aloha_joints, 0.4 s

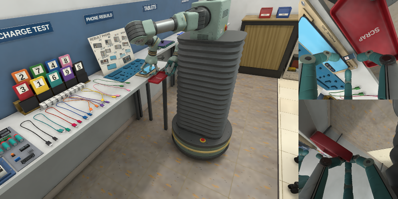R joints 23 10 -73 122 52 -77 -78, 239 189 794, 3 78 -63, -99 -4 -10, 0, tips 0 -10 145, 5 4 144, -6 3 144. L joints 91 63 -124 141 -155 80 -118, 351 277 823, 25 -2 -97, -96 8 -25, 46, tips 0 31 133, 27 -16 133, -27 -16 133. Torso joints 351. Base. Camera -300 1203 1310, 50 -68 -54, -83 -55 -8
[1.596, 1.093, -2.165, 2.461, -2.699, 1.395, -2.068, 0.32, 0.000, 0.031, 0.133, 0.027, -0.016, 0.133, -0.027, -0.016, 0.133, 0.404, 0.181, -1.274, 2.131, 0.911, -1.343, -1.368, 0.00, 0.000, -0.010, 0.145, 0.005, 0.004, 0.144, -0.006, 0.003, 0.144, 0.351, 0.000, 0.000, 0.000]

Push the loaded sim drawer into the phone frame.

[1.540, 1.103, -2.173, 2.490, -2.863, 1.404, -1.991, 0.32, 0.000, 0.031, 0.133, 0.026, -0.015, 0.132, -0.027, -0.016, 0.132, 0.403, 0.182, -1.273, 2.132, 0.909, -1.341, -1.370, 0.12, 0.000, 0.011, 0.133, -0.017, -0.010, 0.125, 0.017, -0.011, 0.125, 0.351, 0.000, 0.000, 0.000]
